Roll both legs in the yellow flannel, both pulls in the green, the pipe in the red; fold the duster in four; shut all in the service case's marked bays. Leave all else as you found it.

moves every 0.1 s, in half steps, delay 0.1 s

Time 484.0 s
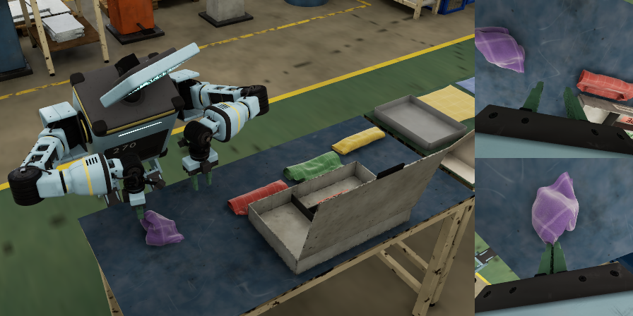C537 R414795552501600500525500403002e342738528 L468776570500600500583500556041e514727631

R461530504 L457526479
R456530507 L455528478e472506465
R451532507 L451528476e466502463
R448534508 L450528475e466510463
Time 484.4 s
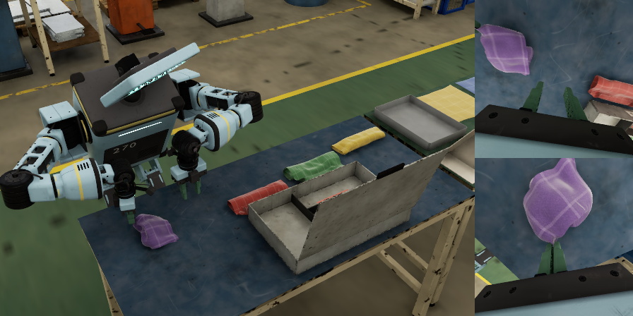C537 R404803554500600500521500402002e331742529 L457783564500600500583500556041e507729622

R448532508 L449530477e467514466
R451530507 L452528479
R456526507e454508510 L458524481498500499500
R463520505 L464520482
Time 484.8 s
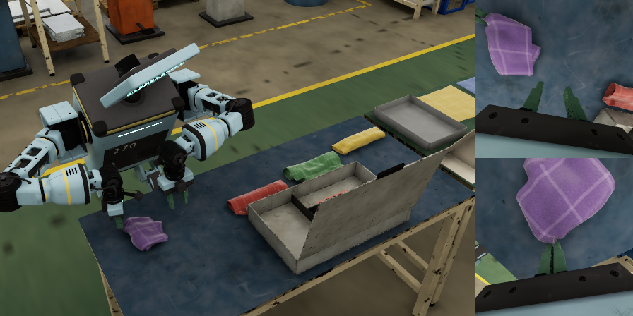C537 R393810555500600500521500402002e321746531 L446789559500600500583500556041e499732614

R474516504 L473516488
R483512503 L484510493
R490504502 L493502497
hold
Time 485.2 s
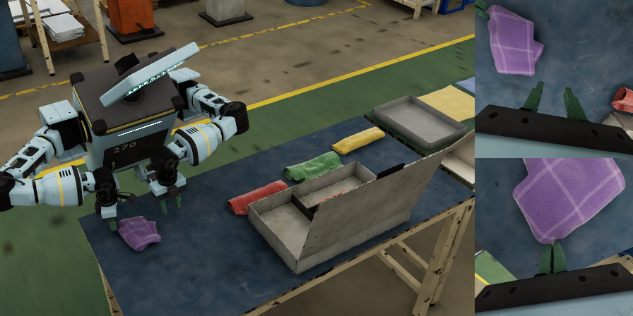C537 R389812556500600500521500402002e316747532 L442791557500600500583500556041e496733612

L500500500
hold
R501500498500502500510
R500500500500502500505
R500500500500500500512
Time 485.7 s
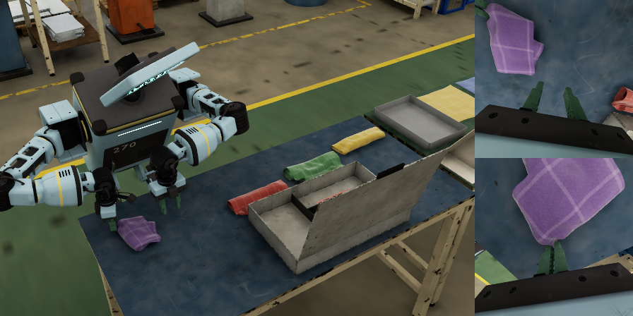C537 R389812556500600500520500402006e316747532 L442791557500600500583500556041e496733612

hold
hold
hold
R497500501500500500508
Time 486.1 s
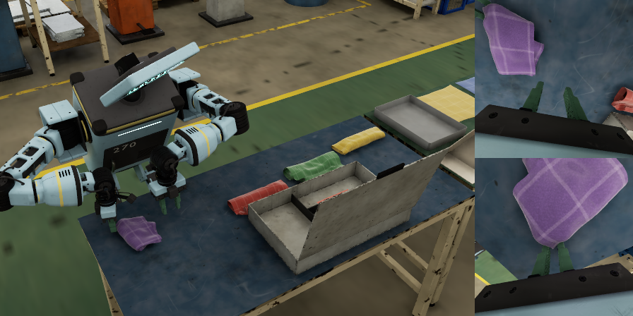C537 R389812556500600500521500402016e316747532 L442791557500600500583500556041e496733612

hold
R498496499500500500504
R497486497
R495474496
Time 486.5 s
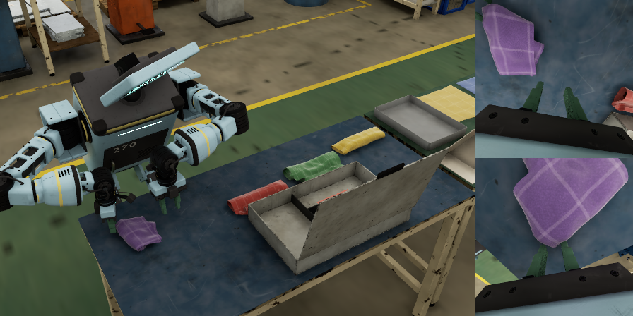C537 R388812556500600500521500402028e316747532 L442791557500600500583500556041e496733612

R493464495
R491456491500500500504 L498500499
R485450485 L489498500
R481448478 L476496500
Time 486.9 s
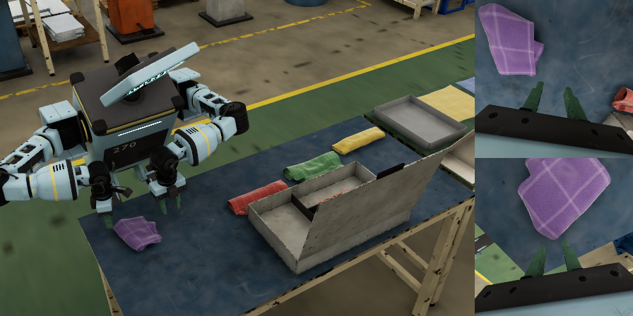C537 R386802554500600500521500402032e311743534 L441791557500600500583500556041e495733611

R475446472 L460492502
R474444464 L449490501500500500503
R475444463 L445488502
R476452465e475480517 L446488502
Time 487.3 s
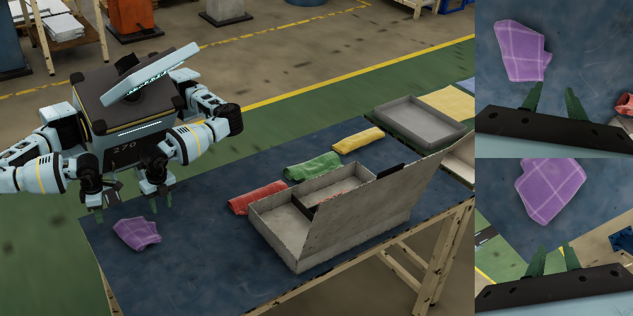C537 R381791548500600500521500402032e306740537 L432789558500600500583500556044e491732608

R481464474e479488513 L457490503
R486476483e485494509 L471494502
R493488490 L485498500
L496500500
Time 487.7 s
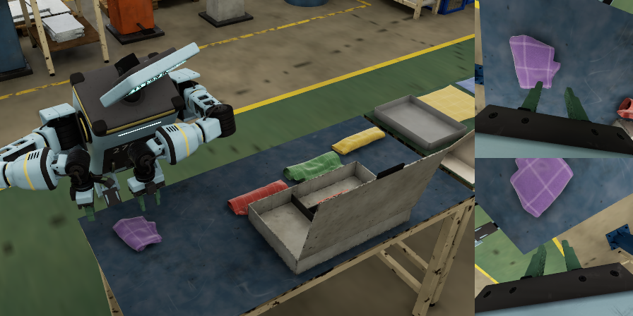C537 R377784543500600500521500402032e301737540 L424787558500600500583500556044e484731605

hold
hold
hold
R501500498 L501502498500496500500
R502500496 L501502498500492500500
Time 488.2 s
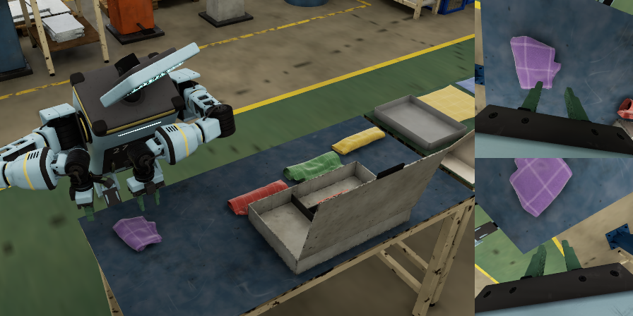C537 R377784542500600500521500402032e301737540 L424787558500600500583500556044e484731605

R502500496500498500503 L501502498500490500500
R502500496 L501502498500486500500e497490501
R502500496500498500500 L501504498500484500500
R502500495500498500500 L501504498500480500500
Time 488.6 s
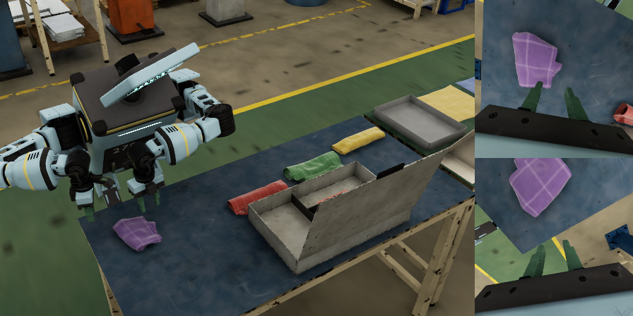C537 R378784542500600500522500402035e301737540 L424788557500600500577500564044e484731605

R501500492500496500500 L502504496500478500500
R501498492 L502504496500474500500
R503498493500496500500 L502506496500472500500
R504500491 L502506496498472499500
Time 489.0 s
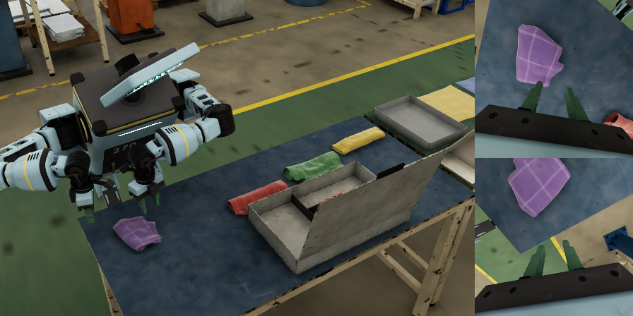C537 R378783540500600500524500403035e301737540 L424789557500600500564500577044e484731605

R505500489500496500500 L502506495498470499500
R503498488500496500500 L502506495500468500500
R503498488500496500500 L502508495500466500497
R505500489500496500500 L502508495500464500497e499494502
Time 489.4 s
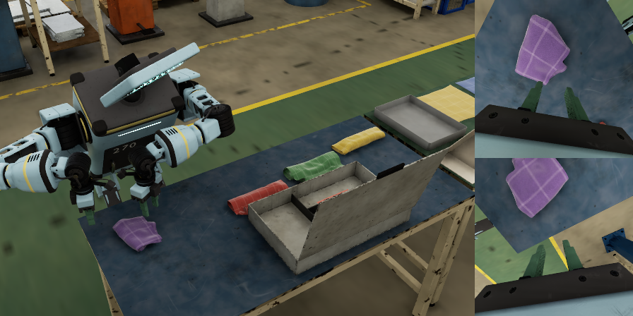C537 R379783537500600500527500404035e303737539 L425790556500600500542500591041e483731605

R505500489500496500500 L502508495500464500500
R504500486500496500500 L501508494500464500500
R504500486498496499500 L500508496500464500500
R506500487498496499500 L502508495500464500500
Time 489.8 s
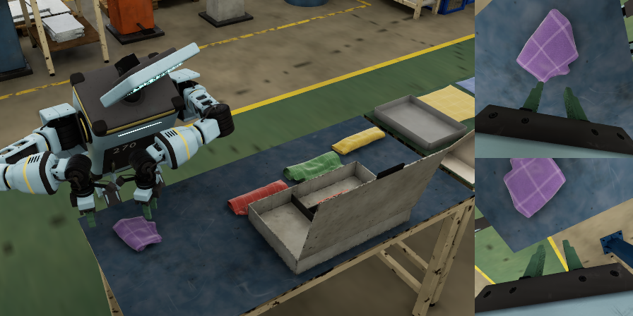C537 R380783535500600500530500405035e304737538 L425792554500600500515500599041e482731604

R506498485500494500500 L502510495498462499500
R506498485 L502510495498462499500
R506500485500496500503 L502510495500464500500e497494501
R506500485500496500500 L502510495499466502500
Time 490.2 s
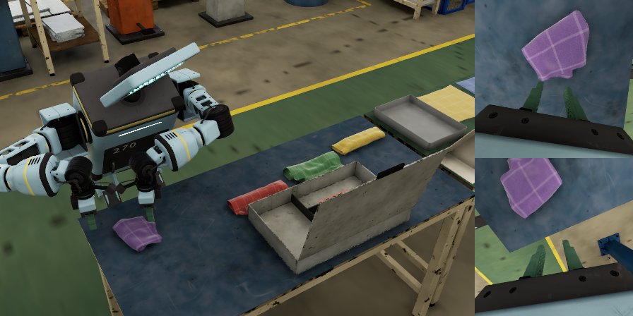C537 R381783532500600500533500406035e305737538 L426794553500600500490500599041e482731604

R506498485500496500500 L500510496500466500500
R507498484500496500500 L502512496500468500500
R507500484500496500500 L501512494500470500500
R507500484500496500500 L502510495500470500500
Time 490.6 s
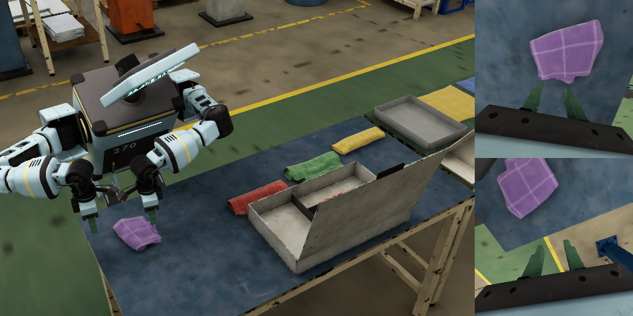C537 R383783528500600500537500407038e307738537 L426797552500600500462500593041e481732604

R507500484500496500500 L502510495500472500500
R506498485 L502512495498474499500
R506498485498498499500 L500512496498476499500
R507500484498496499500 L499512497500480500500e495500498
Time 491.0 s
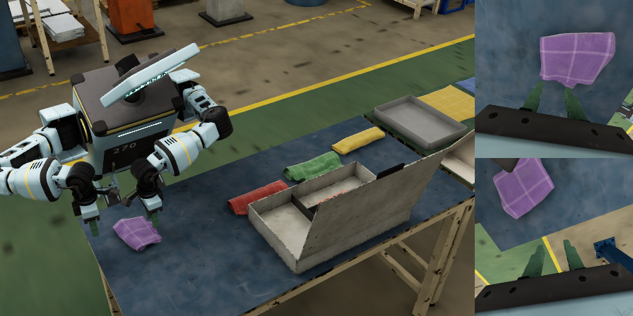C537 R384782525500600500538500408038e308738536 L426799551500600500446500584041e481732603

R509500484e511492496 L502512496500482500500e496496500
R509500484 L502512496500486500500e496500498
R509500484 L502512496500488500500e500504500
R509500484500498500500 L501512498500492500500e501510498
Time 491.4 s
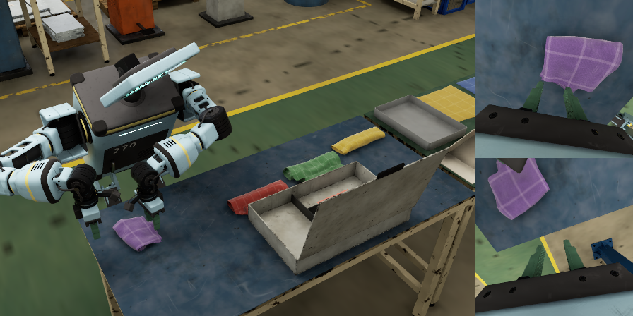C537 R386782522500600500540500408038e310737535 L427802550500600500436500577041e480732603

R509500484 L499510497500496500500e499510497
R509500484 L499514497e498506499
R510500483 L498516499
R513498482 L498514499
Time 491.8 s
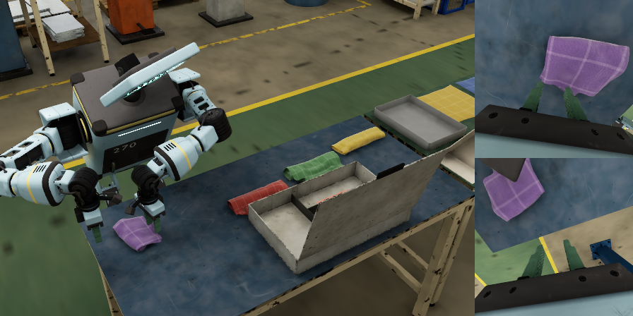C537 R388782517500600500541500409038e314737534 L427805550500600500434500575041e479735602

R515500480 L501516498
R516502479 L501520498
R518500479 L501522498
R517500481 L501520498
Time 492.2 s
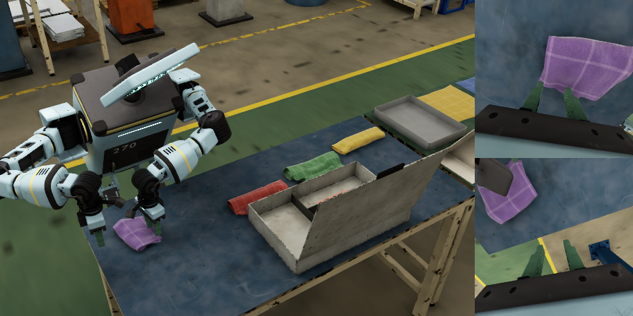C537 R392782513500600500541500409038e318736532 L427809549500600500434500575041e479737602

R515500480 L500518500
R514500484 L498516499
R510500487 L498514499
R509500489 L500512500
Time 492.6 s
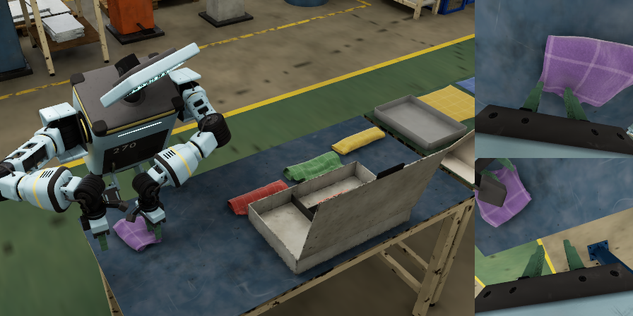C537 R395782510500600500541500409038e321737531 L426813549500600500434500575041e479739601

R509500491 L500510500
R507500494 L500508500499500502497
R507500494 L501508498
R506500496 L503508499
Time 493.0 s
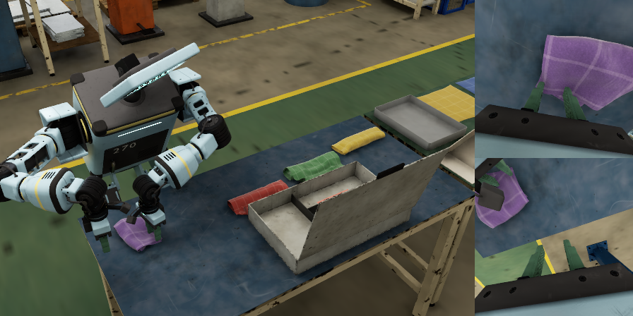C537 R396782508500600500541500409038e323736531 L426814549499600500434500575038e479740601

R503500497 L502508501
hold
hold
hold
L502508501504500502500
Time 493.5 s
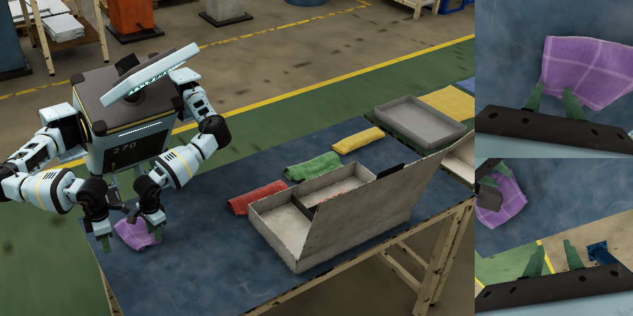C537 R397782508500600500541500409038e324736531 L426814549499600500434499575038e479741602

L502506501505500502497
L503506499504500502500
L503506499502498501495
L503506497
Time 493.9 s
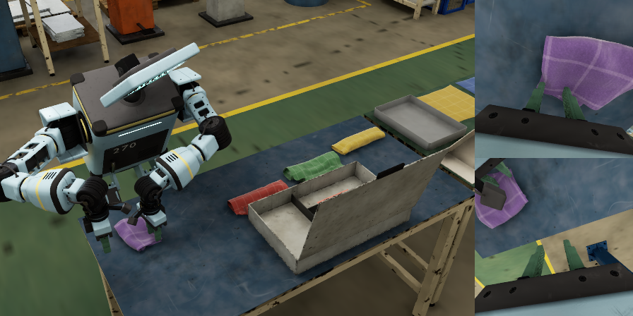C537 R397782508500600500541500409038e324736531 L427815549497600502433496574031e480742602

L503506497501500498496
hold
L503506497501500498495
hold
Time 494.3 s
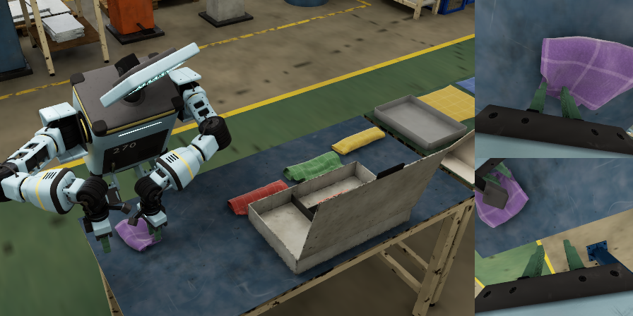C537 R397782508500600500541500409038e324736531 L427814549497600503433496574023e479742601

L503506497500500500496
hold
L503506497500500500495
hold
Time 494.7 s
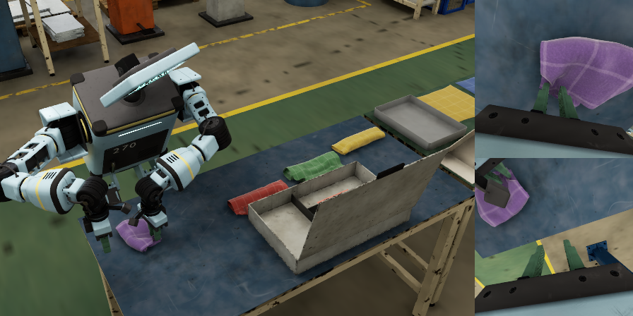C537 R397782508500600500541500409038e324736531 L427814548497600503433496574016e479742601

L503506497501500498496
hold
L503508497500500500497
hold
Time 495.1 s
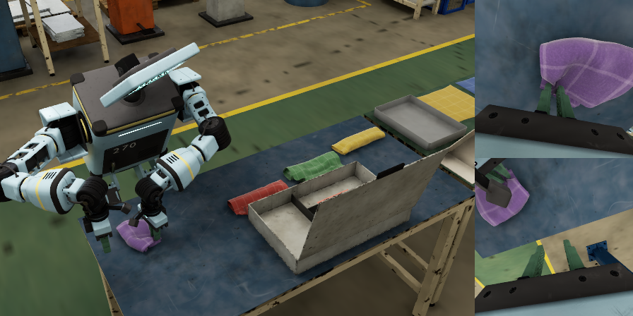C537 R397782508500600500541500409038e324736531 L428814548497600503433496575009e479742601

L503506497498500499497
L503508497
L503508497501500498500
L503508497
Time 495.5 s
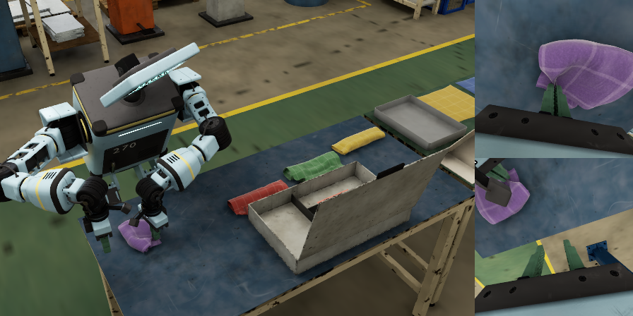C537 R397782508500600500541500409038e324736531 L428814547497600502434496575004e480742601

L503508497
hold
hold
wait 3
L502500501
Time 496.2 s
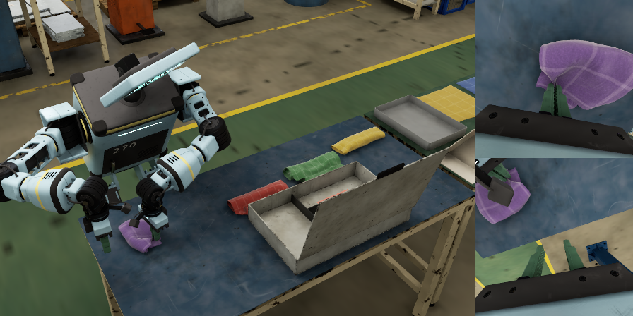C537 R397782508500600500541500409038e324736531 L428815547497600503434496575004e479743601

L501492503e501486503
L500480504499500497500
L498466505497500497500
L498462505497500497500
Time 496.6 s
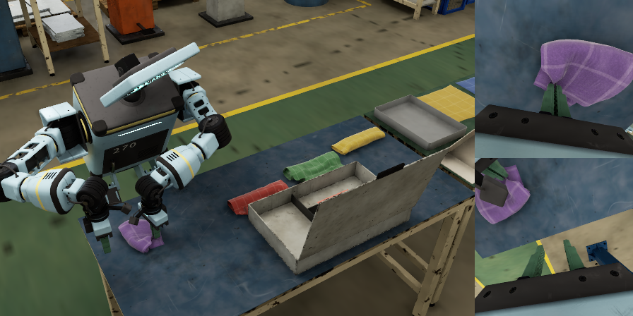C537 R397782508500600500541500409038e324736531 L428811548498600502434497575003e479740602

L498464504
L498472504498500499500
L498480504
L499490502
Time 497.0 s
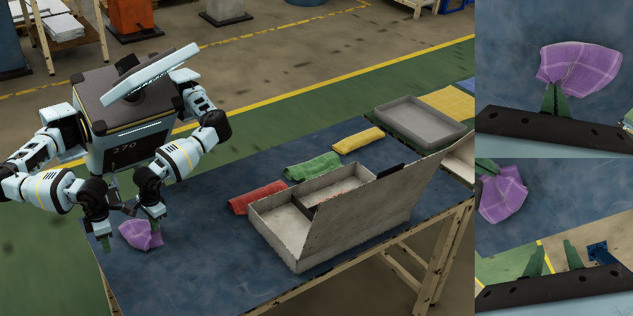C537 R397782508500600500541500409038e324736531 L428804549500600500434500575003e480735603

hold
hold
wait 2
L499492502
L497480501499500502500
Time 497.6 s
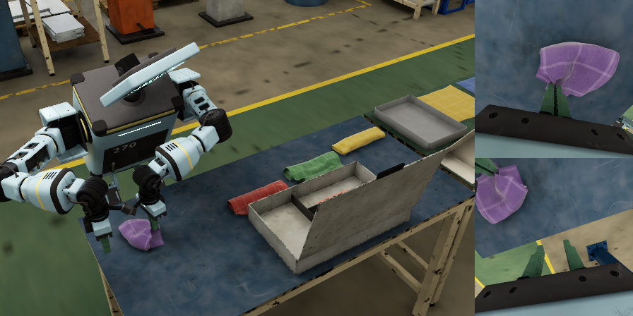C537 R397782508500600500541500409038e324736531 L428803549500600500434500575003e480735603

L495464502498502505500
L494450504499504508500e512472512
L493436506500504511500
L490430507499504513500
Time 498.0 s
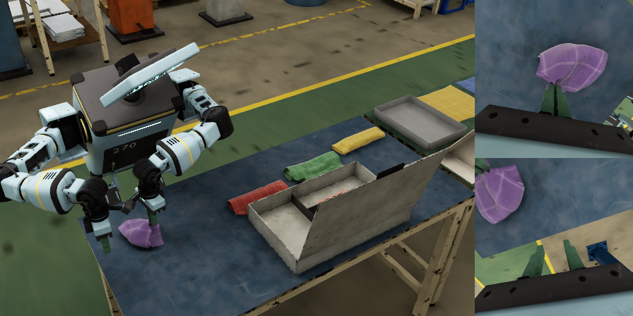C537 R397782508500600500541500409038e324737531 L427794549495600499435497576003e482730605

L490426509499504513500
L490424509499504513500
L488426508499504513500e510474513
L490432507499502513500e506472511
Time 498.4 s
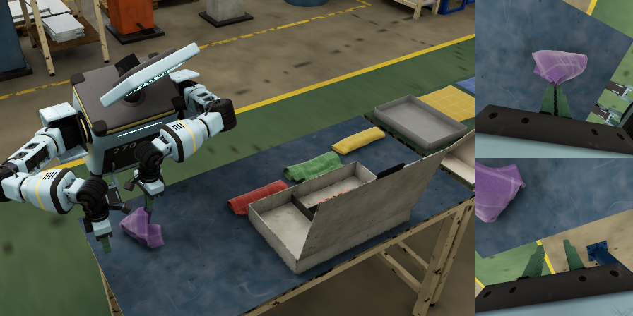C537 R397782508500600500541500409038e324736531 L425780551487599498438493578003e485726607

L490436507501502513500e506476511
L488438508501502513500
L488434508498500514500
L487430510499500517500
